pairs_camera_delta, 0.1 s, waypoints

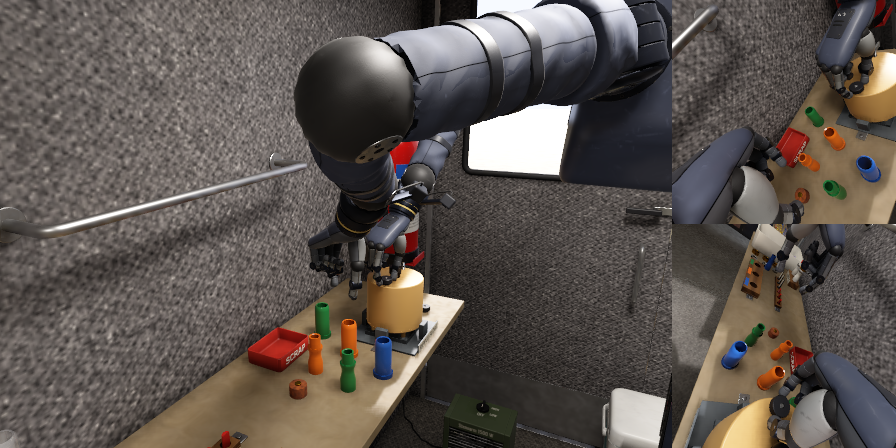R 108 115 1027, 2 96 27, -79 18 -58, 13, tips 15 26 124, 15 67 126, 6 43 74, -10 40 65, -21 39 60. L 13 106 829, 2 96 27, 52 23 -83, 29, tips 15 -17 124, 15 -77 125, 6 -44 74, -10 -40 66, -21 -39 60. Base. Camera 1305, -2 -96 -27

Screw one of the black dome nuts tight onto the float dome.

R: position x=+0 y=+1 z=+0 rotation rx=+0.0 ry=+7.1 rz=+2.0 grip=-13 thumb thumb_x=+1 thumb_y=+7 thumb_z=-1 index index_x=+1 index_y=-8 index_z=-2 middle middle_x=+0 middle_y=+0 middle_z=-2 ring ring_x=+0 ring_y=+0 ring_z=-2 little little_x=+0 little_y=+0 little_z=-2 | L: position x=+1 y=+0 z=+1 rotation rx=-0.2 ry=-0.4 rz=+0.1 grip=-1 thumb thumb_x=+0 thumb_y=+0 thumb_z=+0 index index_x=+0 index_y=+0 index_z=+0 middle middle_x=+0 middle_y=+0 middle_z=+0 ring ring_x=+0 ring_y=+0 ring_z=+0 little little_x=+0 little_y=+0 little_z=+0 | base forward=+0 left=+0 turn_left=+0.0
